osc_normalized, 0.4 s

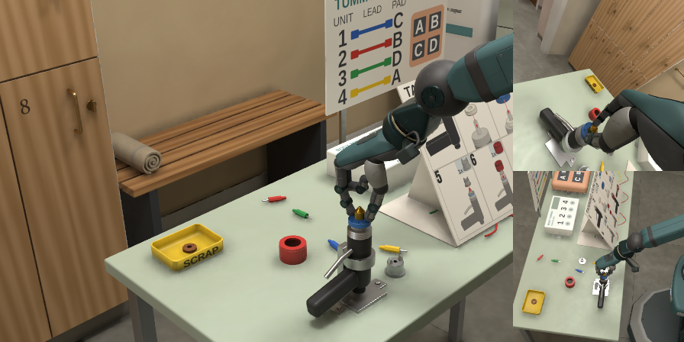R 473 164 161, 0 0 -100, 94 33 0, 8, tips 16 30 125, 16 61 126, 7 44 71. Camera -244 815 704, 75 -49 -44, -57 -82 -5

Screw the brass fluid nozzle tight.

[0.000, 0.000, 0.000, 0.000, 0.000, 0.000, 1.00, -0.079, 0.052, 0.000, 0.082, -0.040, 0.001, 0.000, 0.000, 0.000]
